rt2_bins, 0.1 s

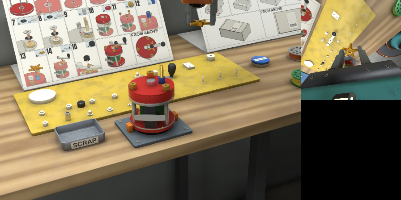R 635 90 180, 0 0 -100, -83 -55 0, 41. Base. Camera -62 898 515, 66 -60 -45, -69 -73 -3

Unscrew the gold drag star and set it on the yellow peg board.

0 133 112 117 128 128 100 171 128 128 128
